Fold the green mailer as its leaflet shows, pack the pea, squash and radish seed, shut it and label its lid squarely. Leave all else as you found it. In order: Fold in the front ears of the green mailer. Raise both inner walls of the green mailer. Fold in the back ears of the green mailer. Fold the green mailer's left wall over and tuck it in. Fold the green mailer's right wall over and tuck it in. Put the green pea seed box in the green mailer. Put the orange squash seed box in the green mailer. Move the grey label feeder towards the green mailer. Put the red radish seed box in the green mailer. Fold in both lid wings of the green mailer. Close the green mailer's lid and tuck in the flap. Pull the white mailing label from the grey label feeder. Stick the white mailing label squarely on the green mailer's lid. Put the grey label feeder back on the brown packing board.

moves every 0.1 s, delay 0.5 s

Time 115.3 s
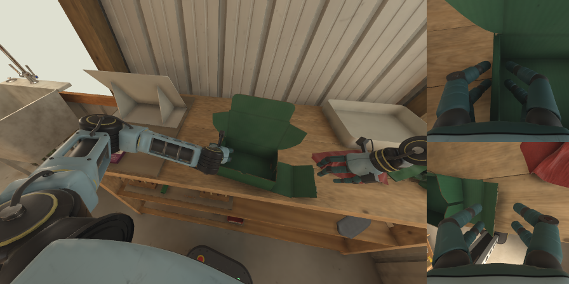C547 R605617318464590526587542474051t518466631i519533631m481534631r481466631e622557227 L506624352520568570595504469023t518519631i519481631m481481631r481520631e421568321 E522548

R500500499500500500500
hold
hold
hold
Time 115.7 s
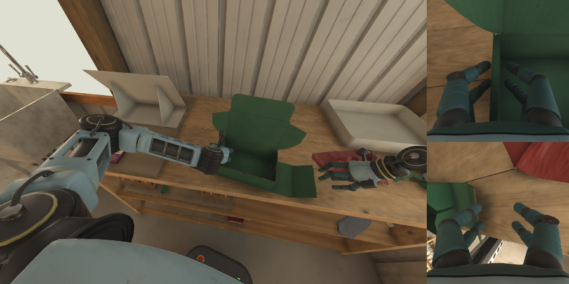C547 R608624318459588525584547473051t518466631i519534631m481534631r481466631e621560229 L506624352520568570595504469023t518519631i519481631m481481631r481520631e421568321 E522548

hold
hold
R498499499 L498499499
hold
hold
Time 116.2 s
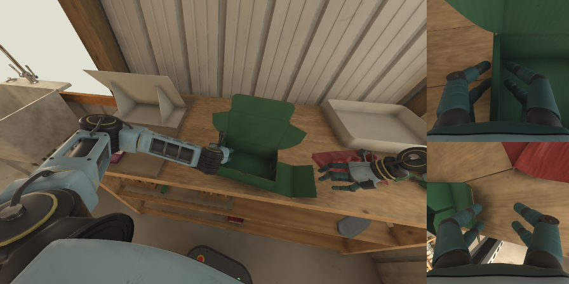C547 R608624318459588524584547473051t518466631i519534631m481534631r481466631e621561230 L506624352520568570595504469023t518519631i519481631m481481631r481520631e421568321 E522548

L498500499
R499499499
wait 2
R499507500496500489500t500497500i500503500m500503500r500497500 L500502502t500496500i500505500m500505500r500495500
R498513501493501480500t500495500i500505500m500505500r500495500 L501504504500501500500
R492513503494501479500i500505500m500505500 L501505504t500496500i500506500m500505500r500495500
R486507505498501487500t500495500i500506500m500506500r500495500 L500505502t500496500i500506500m500505500r500495500
R482499506504501501500r500496500 Lt500496500i500505500m500505500r500495500
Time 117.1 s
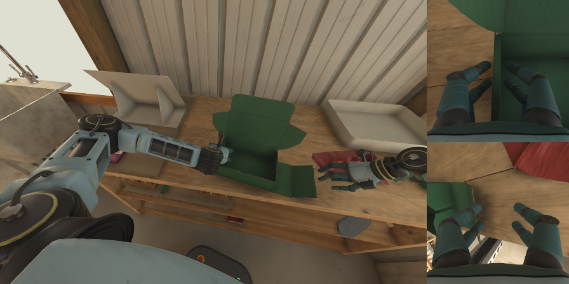C547 R608624318459588524584547473051t518466631i519534631m481534631r481466631e621560229 L506624351520568570595504469023t518519631i519481631m481481631r481520631e421568321 E522548

R480494506508501514500t500494500i500505500m500505500r500494500 Lt500496500i500503500m500505500r500495500
R476491507512502524500t501494500i500504500e501508490 Lt500496500i500500499m500505500r500498500
R471490509514502530500t501493500i500504500m500504500r500494500e501510490 Lt500496501m500500499r500501500
R464488511515503532500 Lt501500500i500504499m500503499r500498499
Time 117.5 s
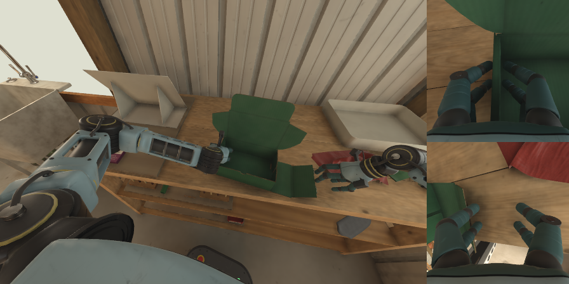C547 R606628319476595520591530470062t518461631i519540631m481540631r481461631e621560232 L506626353521569570595504469011t518514631i519487631m481487631r481513631e421569321 E522548

R459487513515503531500t500497500 L499502500t500492496i500518493m500517493r500483493
R454487515515504529500t500499500 Lt500483490i500530484m500530483r500471484
R452489516514505526500t500501500 Lt500478486i500536475m500536475r500465476
R454492515512506522500t500502500 Li500536476
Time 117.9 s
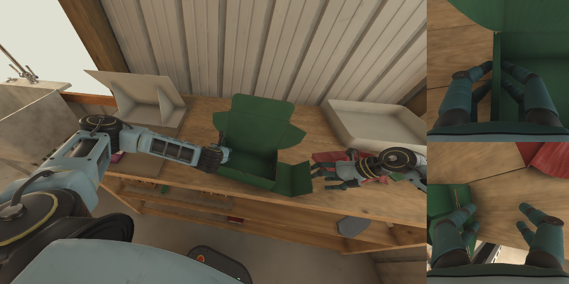C547 R599626321459586529583549473073t519455631i519544631m481543631r481456631e621562230 L506626353520569570595504469008t518510631i519487631m481488632r481512631e421569321 E522548

R457494513510506518500t500505500i500498500m500498500r500501500 Li500535476r500467477
R463494511508506512500t500507500i500489500m500489500r500510500
R469493509506506506500t500515500i500476498m500476498r500523498 Lt500479488
R472491508504506499500t500523497i500465492m500465492r500536492
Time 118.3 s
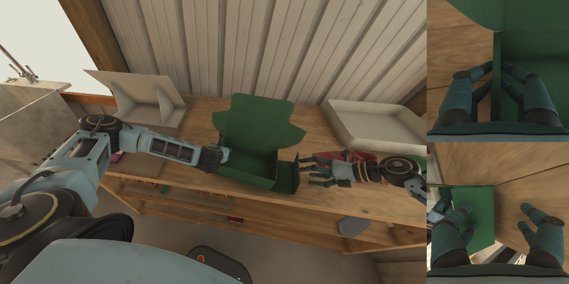C547 R584621326434561544560578480076t519453631i519545631m481545631r481456631e621566228 L506626353520569569595504469003t519509630i519489631m481490631r481509631e421569321 E522548

R473489507502506493500t500523496i500470492m500470492r500531492
R473486507499506484500t500493500i500514501m500513501r500487501
R472484507497506476500t500490502i500521505m500517503r500482503
R473485507496506472500t500488502i500523504m500522503r500478503
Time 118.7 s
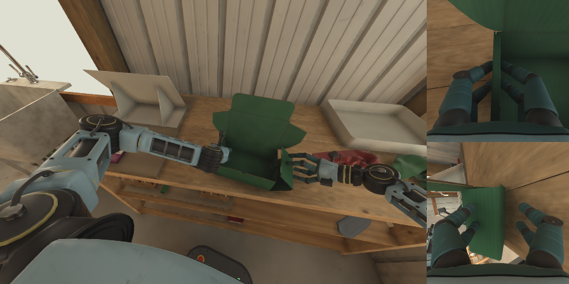C547 R573619330430549552548586484048t519465631i519530631m481530631r481469631e620570228 L506626353520569569595504469003t519509630i519489631m481490631r481509630e421569321 E522548

R475488507497506473500i500509501m500514501r500486501e497459530
R481493506499506476500t500497500m500510500r500489500
R486498505501506479500t500499500i500499500m500504500r500495500
R490503504501506477500i500499500m500499500r500499500
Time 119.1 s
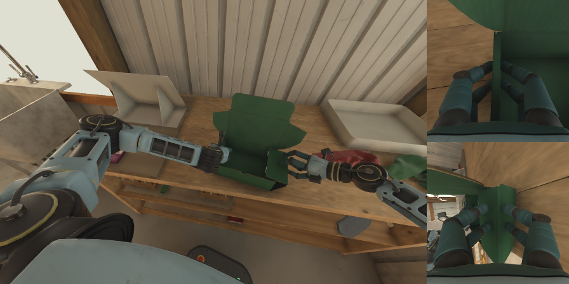C547 R566616332440557555557580480042t519469630i519527630m481529630r481471630e620565230 L506626353520569569595504469003t519509630i519490631m481490631r481509630e421569321 E522548

R491506504501506475500t500503500i500500501m500496500r500502500
R492508504501506472500i500496500m500497500
R493509504502505470500t500509499i500485498m500486499r500515499
R495509504504505472500t500505500i500490499m500492500r500509500
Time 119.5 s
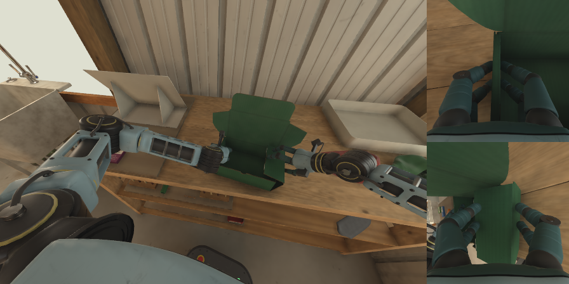C547 R560614333460572557575561475055t519465631i519536631m481544631r481456631e620555238 L506626353520569569595504469003t519509630i519490631m481490631r481509630e421569321 E522548

R497508503506504475500t500506499i500490498m500492499r500510499
R499507502506504478500i500493499m500495500r500507500
R500506502506503481500t500506499i500491498m500494499r500509499
R501506501506502484500t500506499i500490498m500493499r500510499
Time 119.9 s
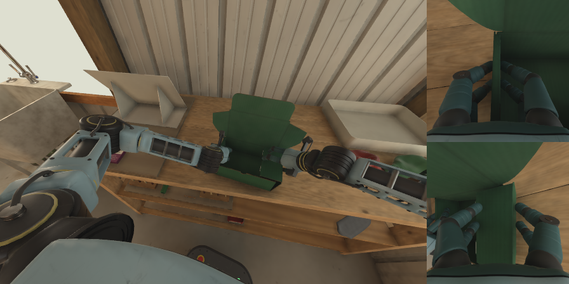C547 R558617335484579559587540471047t519469631i519533631m481539631r481459631e616553247 L506626353520569569595504469003t519509630i519489631m481490631r481509630e421569321 E522548

R501505500506502486500t500506500i500489498m500492499r500511499
R502505500505501486500t500506500i500488498m500492499r500512499
R502504500504501487500t500507499i500488497m500491498r500513498
R502503500504500490500t500508499i500487497m500490498r500514497
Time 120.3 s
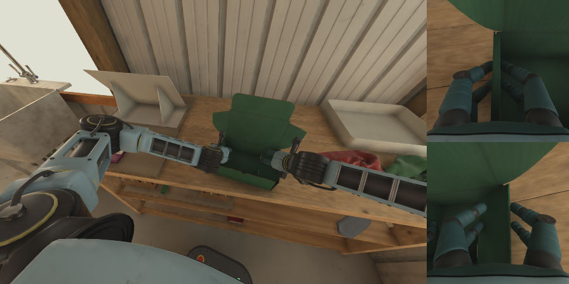C547 R559619336508576565594517469032t519477630i519525630m481529630r481467631e612554254 L506626353520569569595504469003t519508630i519489631m481490631r481509631e422569321 E522548

R502502499t500508498i500486496m500490497r500514496 Lt499484492i500528484m500528483r500473484
R503502498t500507498i500485495m500490497r500514496 Lt500495498i500510496m500510496r500490496
R503504498501500499500t500505498i500485495m500491497r500515496 L500500499t500501500i500499500m500499500r500501500
R502508496500500496500t500505498i500485494m500491497r500516495 L500499499t500503500i500497500m500497500r500503500
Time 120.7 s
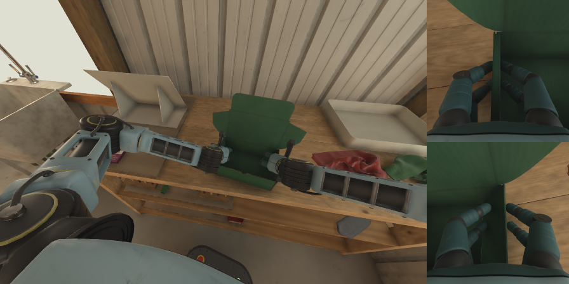C547 R559621336517571568595507468017t519484629i519517629m481521629r481475630e609555258 L506626353520569569595504469003t519508630i519489631m481490631r481509630e422569321 E522548

R501513495498500493500t500506498i500485494m500491497r500517494e494500508 L500497500t500505500i500496500m500496500r500505500
R501514495t499507497i500484493m500490496r500518493e492503509 L500496500t500513500i500489499m500488499r500513499
R501514496t499508496i500483492r500519493e494501507 L500495500t500511501r500511500
R501514496498500498500i500482491m500489495e496505504 Lt500507501i500494500m500493500r500507500
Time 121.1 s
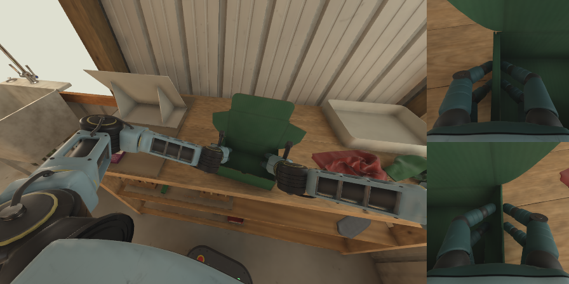C547 R560621336521568570595503469007t519490628i519513629m481515628r481478630e608556258 L506626353520569569595504469006t519510630i519488631m481489631r481510631e422569321 E522548

R501513496t499509496i500481491m500488495r500516493
hold
Rt500510496i500480490m500487494r500515493
Ri500479489m500487494r500516493
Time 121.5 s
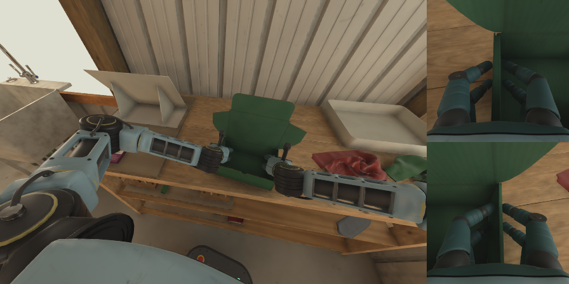C547 R561623336525567570595498468006t519490628i519512629m481513627r481483628e607556260 L507625353520569570595504469026t519521630i519479631m481479631r481521631e422568321 E522548

Rt499511495i500478488m500486493r500516492
Rt499512495i500477488m500485493r500517492
Rt499513494i500476487m500484492r500518491
hold
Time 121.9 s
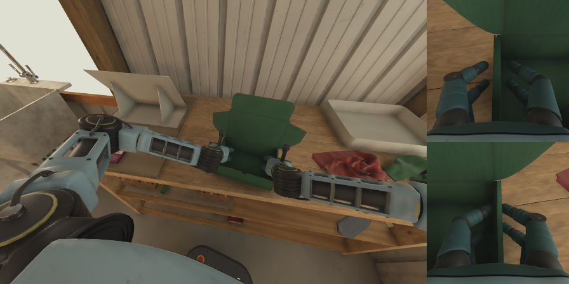C547 R561624336526567570595497468004t519490627i519511628m481511626r481487627e607557261 L507624353521568570595504469030t519523631i519477631m481477631r481523631e422568321 E522548

Rt500514493i500475485m500482491r500519490
Rt500515493i500474485m500481490r500520489
Ri500473483r500521488
hold
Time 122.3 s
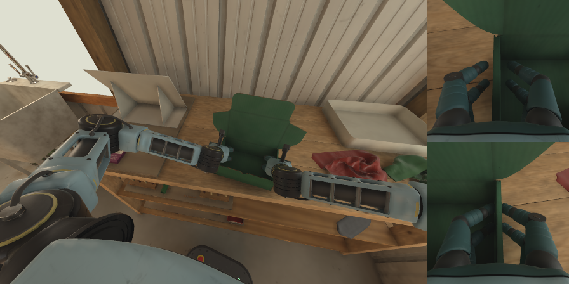C547 R561624336526567570595497468003t519491627i519510628m481510626r481488627e607557261 L507624353521568570595504469030t519523631i519477631m481477631r481523631e421568321 E522548

L501499500
hold
hold
hold
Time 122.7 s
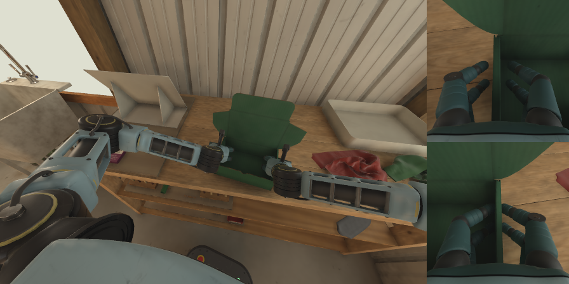C547 R561624336526567570595497468003t519491627i519510628m481510626r481490627e607557261 L507624353521568570595504469030t519523631i519477631m481477631r481523631e421568321 E522548

R498509497t499514493i500476486m500483491r500518490
R498511497t499511495i500479489m500487494r500514493
R498512497t499509496i500482491m500489495r500511494
R499513497t500508497i500483492m500491496r500510495
Rt500507497i500485493m500492497r500508496
R499512497t499507498m500493498r500507497
R499511497t499506498i500486494m500494498r500506497
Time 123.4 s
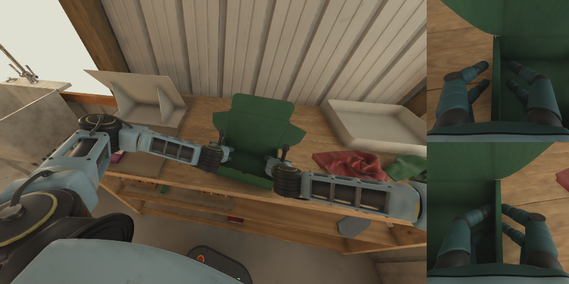C547 R561624336526567570595496468003t519491627i519510628m481510626r481490627e607557261 L507624353521568570595504469030t519523631i519477631m481477631r481523631e422568321 E522548

hold
Ri500487494r500506498
hold
Rt500505498i500489495m500496498r500503498
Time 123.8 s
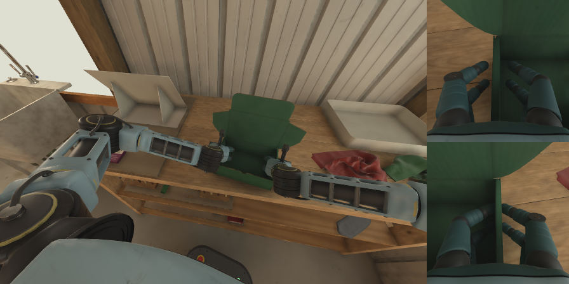C547 R561625336526568569595497468003t519491627i519510628m481510627r481490627e607557261 L507624353521568570595504468030t519523631i519477631m481477631r481523631e422568322 E522548

R499511498t500503500i500491497m500499500r500501500
R499512498t500501500i500493498m500501501r500499501
R499513498i500494498m500502501r500498501
R500513499t500501500i500495498m500502500r500497501
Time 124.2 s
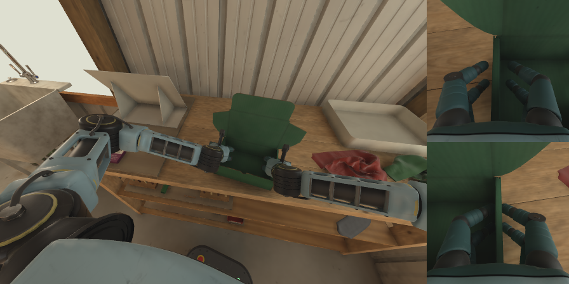C547 R561625335525569568595497468004t519490628i519510628m481511627r481489627e607557261 L507624353521568570595504469030t519523631i519477631m481477631r481523631e422568321 E522548

R500513499t499500500i500495498m500502500
R501513499i500496499r500497501
R501513499t500504500i500492498m500498500r500501500
Rt500504500m500498500
hold
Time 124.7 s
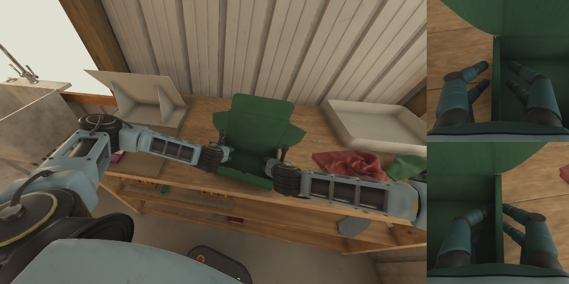C547 R561626335525570567595497468006t519490629i519512629m481513628r481487628e607557261 L507624353521568570595504469030t519523631i519477631m481477631r481523631e422568321 E522548

hold
hold
R502507499t500507497i500485494m500492497r500508497 L499482494498500500500t500505500i500495500m500495500r500505500
R502503499t500508496m500490496r500510496 L497463489495499500500t500501500i500499500m500500499r500501500
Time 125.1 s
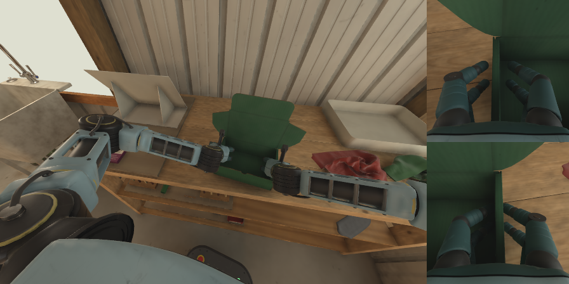C547 R561627335524572565595497468006t518490629i519512629m481513628r481486628e606557262 L507624353521568570595503469030t519523631i519477631m481477631r481523631e422568322 E522548

R502501499t500503499i500495498m500497499r500502499 L492447485487495498500t500499500i500501500m500501500
R502498499t500499500i500502500m500503500r500496501 L487442485479489496500i500502500r500498500
R501496499t500496500i500504500m500505500r500494501 L480447487472482494500
R501494500t500496500i500504500m500505501r500494501 L475456491469476492500
R500494499m500502500r500498500 L471465494468472490500
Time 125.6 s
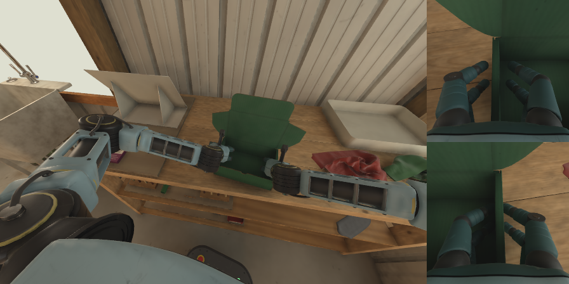C547 R561627335524572565595497468004t519491629i519511629m481512628r481490627e607557261 L506620352521569569595503469034t519526631i519475631m481475631r481525631e421567321 E522548

R500493499t500495501i500503501m500501501r500499501 L470470496468470489500e482483492
Rt500495501i500503501m500502502r500498502 L468473497468468489500
Ri500503501m500503502r500497502 L468474498468468489500
Rt500497501i500503501r500497502 L468475499467468489500
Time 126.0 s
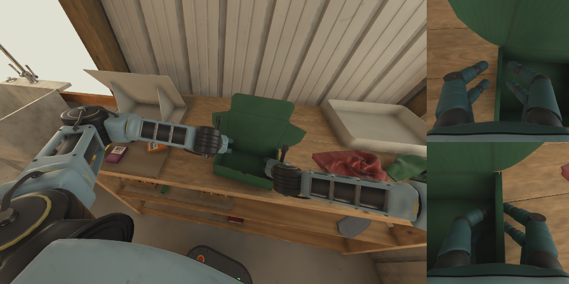C547 R561626335525570567595497468010t518488630i519514630m481515628r481486628e607557260 L502606348517581556598493480030t519523631i519477631m481477631r481523631e416559320 E522548

Rm500502501 L468476499468468489500
L469478499469470489500
Rr500499500 L471480499472473491500
L478484499479479493500
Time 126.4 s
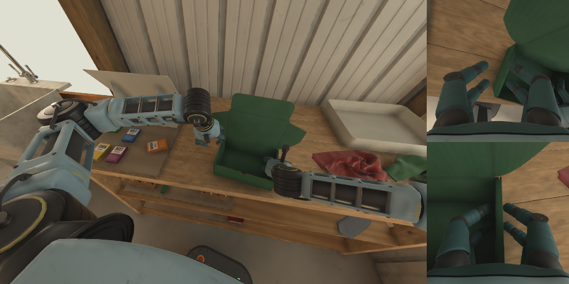C548 R561624334525568569595497468019t518482630i519517630m481517630r481483630e607556260 L493598346513594532597481515030t519523631i519477631m481477631r481523631e410555317 E522548

L485489499486486496500
L493494499492492498500
hold
hold
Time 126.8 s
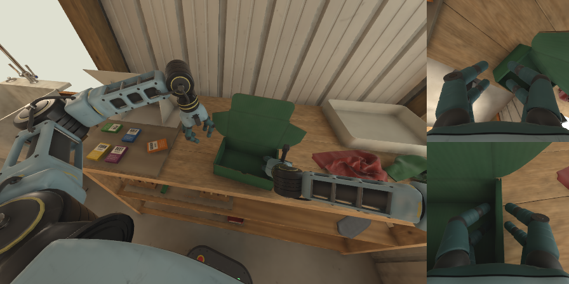C548 R561624335525568569595497468023t518480631i519519631m481519631r481481631e607556260 L483591346519598504584482552030t519523631i519477631m481477631r481523631e404553313 E522548

hold
L500500498
hold
hold
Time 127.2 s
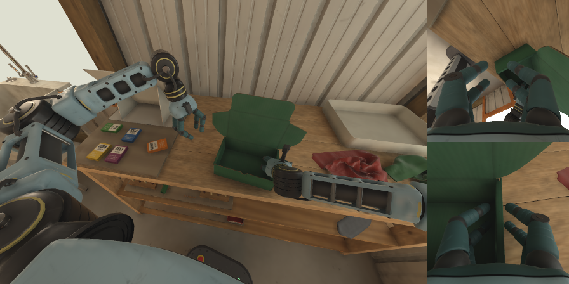C548 R561624335525568569595497468023t518480631i519520631m481520631r481480631e607556260 L479587345524597492574487566030t519523631i519477631m481477631r481523631e402553312 E522548

hold
R501500499
R502500499 L500500498
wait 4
R498481493498500501500t500492500i500509500m500509500r500492500 L479503507503497504500t500512500i500488500m500488500r500512500
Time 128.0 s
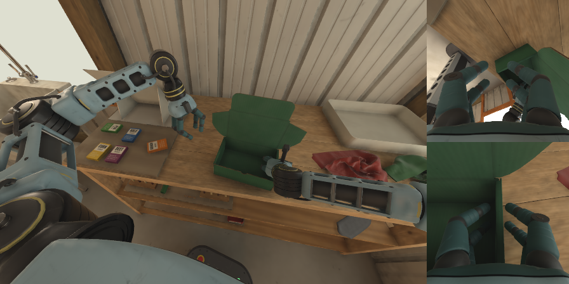C548 R561624335525568569595497468023t518480631i519520631m481520631r481480631e607556260 L479587345524597492573488567030t519523631i519477631m481477631r481523631e402553312 E522548

R497463488496501503500 L457507516505495509500t500524500i500476500m500476500r500524500
R499448482490505509500i500507500m500507500 L438510523508493513500
R502443478485511516500e514468481 L429511526508492515500
R508449477482518523500e512472480 L427512528509492516500
R514456477481524527500 L427512529509491516500
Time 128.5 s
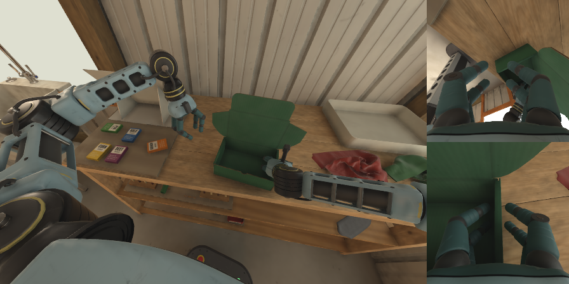C548 R561623334525568569595497468027t518478631i519521631m481521631r481479631e607556260 L478588345524597492573488567035t519526631i519475631m481475631r481525631e401553311 E522548

R519465478481528528500 L427513529509491517500
R522469479481530528500 L426512529509491517500
R523472479481531528500 L426512529509492517500
R523474478481531529500 L425512529509492517500
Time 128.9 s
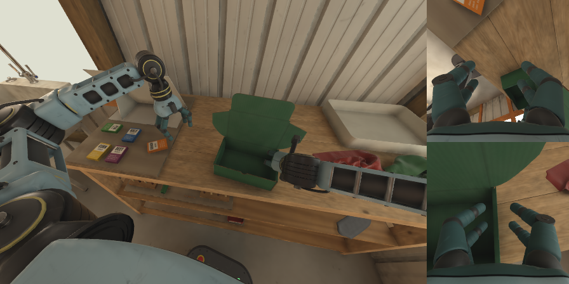C547 R562608329521579558592504460040t518472631i519528631m481528631r481472631e611548255 L458591353511599501569492572076t519547631i519454631m481454631r481546631e395553305 E522548

R524475478481531529500 L425512529509492517500
R524476479481531529500 L425512529509491517500
R525476479481532528500 L426513528509491517500
R524478480482530527500 L426513529510491517500
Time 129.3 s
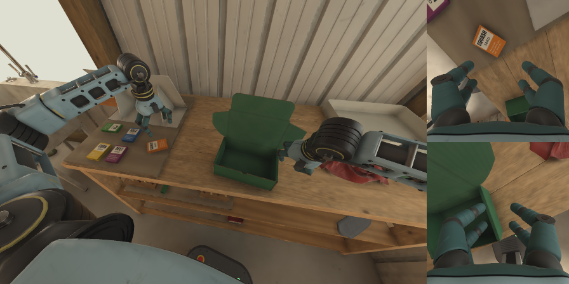C548 R568597321509594533569518430040t518472631i519528631m481528631r481472631e615544248 L433596364492599511563497578077t519547631i519453631m481453631r481547631e390552299 E522548

R518483485486523520500 L426513529510492517500
R511490490 L426512529510492517500
L426512529510492517500
L426513529510492517500
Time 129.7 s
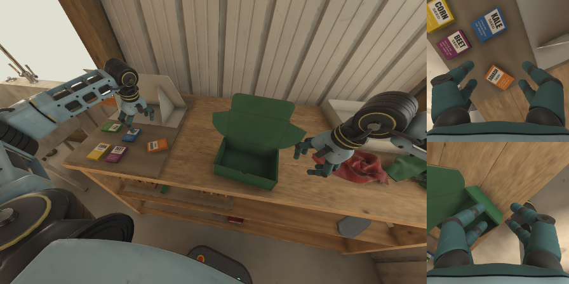C547 R575591315488598515536518409040t518472631i519528631m481528631r481472631e619544241 L410600373474595517555500583077t519547631i519453631m481453631r481547631e388553296 E522548

L429513527509492516500e507504512
L435511525508493515500
L451507519507494512500
L467504512
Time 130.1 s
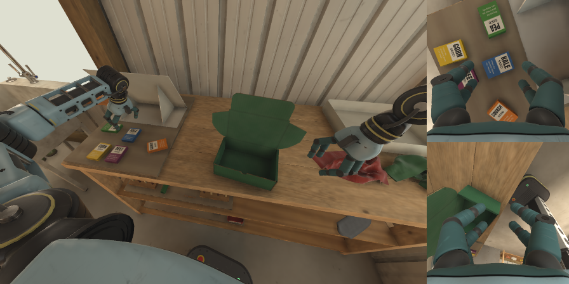C547 R578587312476597508520513403040t518472631i519528631m481528631r481472631e620545237 L390603381459589522549501587078t519547631i519453631m481453631r481547631e388554296 E522548

L483501506503498505500
hold
hold
hold
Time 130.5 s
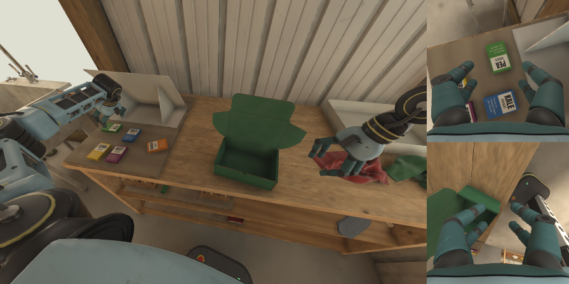C548 R578588312476597508519513403040t518472631i519528631m481528631r481472631e620545237 L368607389444579525541501591078t519547631i519453631m481453631r481547631e390555299 E522548

L500499499
hold
hold
hold
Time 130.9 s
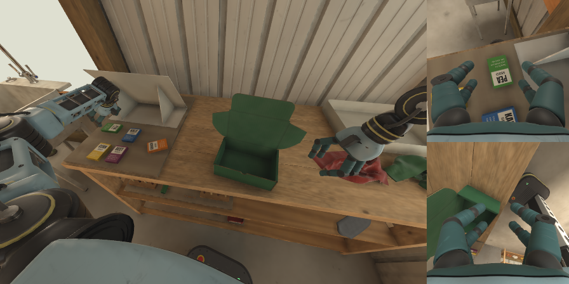C548 R578588312476597508519513403040t518472631i519528631m481528631r481472631e620545237 L365608390441577525540500592078t519547631i519453631m481453631r481547631e391556300 E522548

hold
L501498499
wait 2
L493514503501499500500
L486529508501497500500
L482541510501496500500
L482543510501496500500
L485538507
L489531504
L494520502
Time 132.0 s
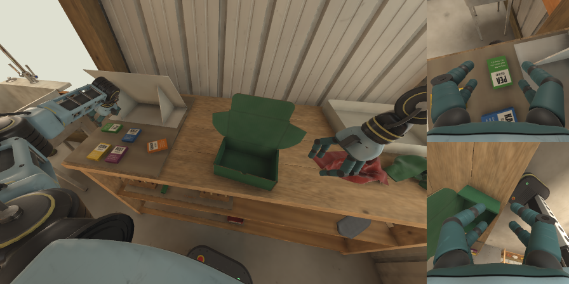C547 R578588312476597508519513403040t518472631i519528631m481528631r481472631e620545237 L363611392441577525539500592078t519547631i519453631m481453631r481547631e392557302 E522548

hold
hold
Lt500494500i500506500m500506500r500494500
Lt500488500i500512500m500512500r500487500
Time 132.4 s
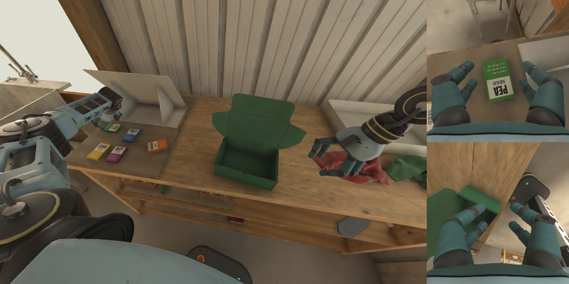C548 R578588312476597508519513403040t518472631i519528631m481528631r481472631e620545237 L359622394440577523536500593078t519547631i519453631m481453631r481547631e398562307 E522548

Lt500488500m500512500
Lt500495500i500510500m500512500r500495500
L500500499500499500500t500496500i500505500m500505500r500495500
Li500503500m500505500
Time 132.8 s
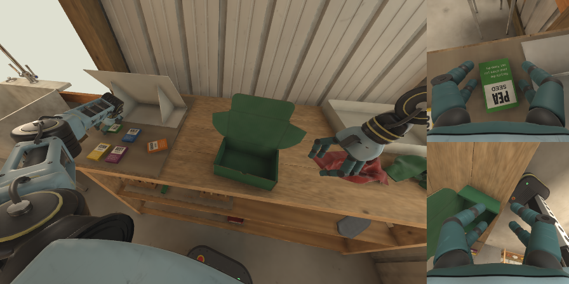C547 R578588312476597508519513403040t518472631i519528631m481528631r481472631e620545237 L357626395440577523536499593077t519547631i519453631m481453631r481547631e400563309 E522548

Lm500505500r500499500
R500499499 Lt500498500i500505500r500495500
Lt500495499i500510498m500510499r500490499
Lt500492498i500514497m500515498r500485498
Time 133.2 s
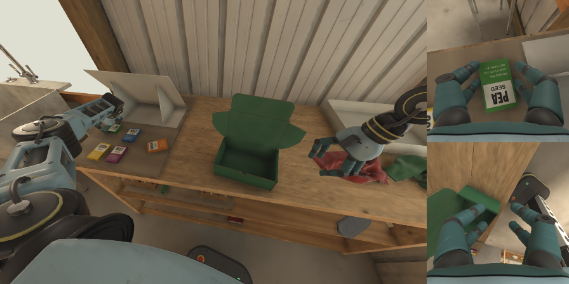C547 R578588312476597508519513403040t518472631i519528631m481528631r481472631e620545237 L357626395440577523536500593053t519535631i519466631m481462631r481536631e400563309 E522548

Lt500501500i500497500m500506500r500498500
Lm500506500
Lt500505501m500507500r500498500
Lm500508500
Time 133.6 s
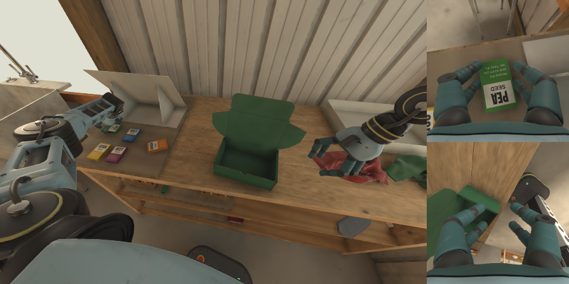C547 R578588312476597508519513403040t518472631i519528631m481528631r481472631e620545237 L357626395440577523535500594047t519532631i519469631m481462631r481535631e400563309 E522548

Lm500509500r500496500
Lm500509500
L501498499m500510499r500495499
L506484497m500511499r500494499
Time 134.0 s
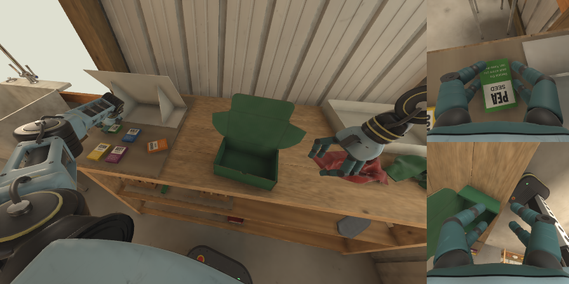C547 R578587312476597508519513403040t518472631i519528631m481528631r481472631e620545237 L357626395440577523535500594045t519531631i519470631m481463631r481535631e400563309 E522548

L513468495m500511499
L521453491m500511499r500492499
L525447488r500491499
L523455489r500490499
L516467492m500511498r500489499
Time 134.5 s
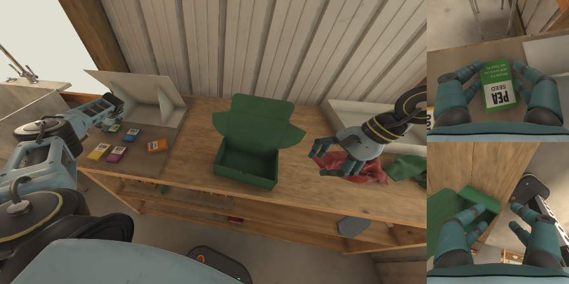C548 R578587312476597508519513403040t518472631i519528631m481528631r481472631e620545237 L358625395440577522535500594048t519532631i519468631m481465631r481536631e400563309 E522548

L509482495500500500500r500488499
hold
L502496498m500512498r500487499
Lr500486499
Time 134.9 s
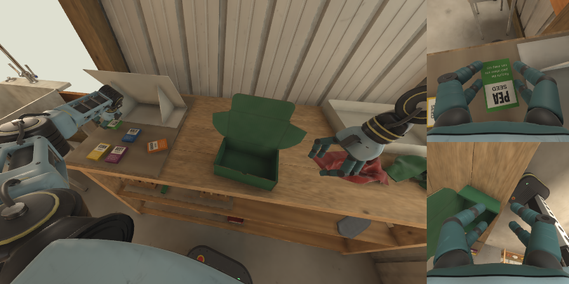C548 R578587312476597508519513403040t518472631i519528631m481528631r481472631e620545237 L363613393440577523535500594048t519532631i519468631m481466631r481537631e394558304 E522548

hold
Lm500513498r500485498
L504497498500501500500
L522492491500506500500r500484498
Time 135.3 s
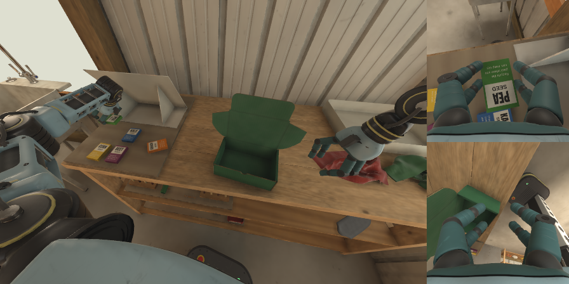C548 R578587312476597508519512403040t518472631i519528631m481528631r481472631e620545237 L366607392440576523535500594048t519532631i519468631m481466631r481536631e393556302 E522548

L544486484499513500500r500483497
L562481477499518500500m500514497
L570478473498521499500r500483497
L574477472498522499500m500515497r500482497
L574477472498522499500m500516497
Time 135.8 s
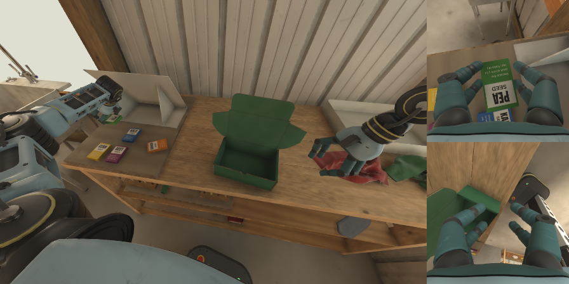C548 R578587312476597508519512403040t518472631i519528631m481528631r481472631e620545237 L368607391440577524537500593048t519532631i519468631m481466631r481536632e392556302 E522548

L575478473498522499500
L575478473498522499500m500517497r500482496
L575479473497522499500m500518497r500481496
L575481472497523499500
